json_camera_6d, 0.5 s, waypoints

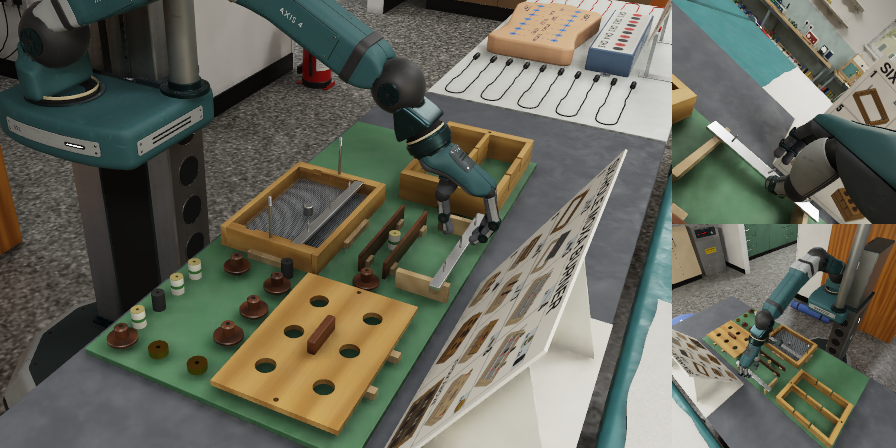R 187 8 1104, -3 85 53, 89 26 -37, 26, tips 15 26 124, 24 67 125, 7 67 125. Base. Camera 664, 3 -85 -53
{"arm": {"position": [0.187, 0.008, 1.104], "rotation": [0.449, -0.464, 0.763, 0.893, 0.263, -0.366], "gripper": 0.026, "thumb": [0.015, 0.026, 0.124], "index": [0.024, 0.067, 0.125], "middle": [0.007, 0.067, 0.125]}, "base": [0.000, 0.000, 0.000]}

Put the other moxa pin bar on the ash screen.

{"arm": {"position": [0.186, 0.032, 1.119], "rotation": [0.449, -0.464, 0.763, 0.893, 0.261, -0.367], "gripper": 0.026, "thumb": [0.015, 0.025, 0.124], "index": [0.024, 0.067, 0.125], "middle": [0.007, 0.068, 0.125]}, "base": [0.000, 0.000, 0.000]}
